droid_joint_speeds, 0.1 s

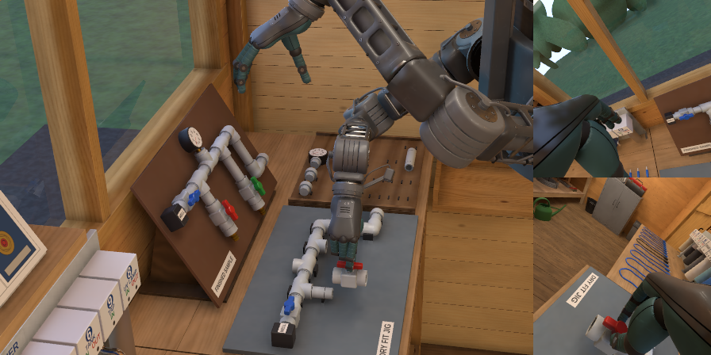R joints 51 18 -70 105 51 -68 6, 420 114 121, 0 -1 -100, 33 94 -1, 7, tips 15 32 124, 15 63 125, 7 45 63, -10 43 55. L joints 111 34 -69 88 -104 101 -129, 565 143 554, 0 0 -100, -100 0 0, 96, tips 15 12 123, 21 -106 124, 4 -106 125, -13 -107 122. Torso joints 628. Base. Camera 686 1536 1107, -6 -88 -47, -99 10 -5

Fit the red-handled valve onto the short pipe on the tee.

[0.00, -0.05, -0.17, -0.16, -0.06, 0.20, -0.01, 1.00, 0.000, 0.000, 0.000, 0.000, 0.000, 0.000, 0.000, 0.000, 0.000, 0.000, 0.000, 0.000, -0.01, 0.01, 0.00, 0.02, 0.00, -0.01, 0.01, 0.00, 0.000, 0.000, 0.000, 0.000, 0.000, 0.000, 0.000, 0.000, 0.000, 0.000, 0.000, 0.000, 0.007, 0.000, 0.000, 0.00]
